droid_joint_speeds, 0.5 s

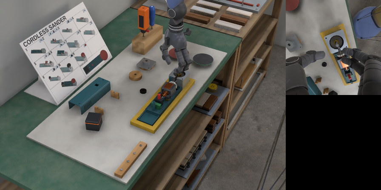R joints 84 53 -109 118 -69 -15 17, 595 -296 122, 0 2 -100, -71 70 1, 47, tips 0 -35 162, 15 35 165, -15 35 166. Torso joints 926. Base. Camera 439 1167 1158, 15 -76 -63, -98 -19 0

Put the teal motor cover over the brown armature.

[-0.02, -0.28, 0.15, -0.36, -0.09, 0.12, 1.27, 0.51, 0.000, -0.013, 0.014, 0.000, 0.012, 0.012, 0.000, 0.012, 0.011, -0.005, 0.000, 0.000, 0.000]
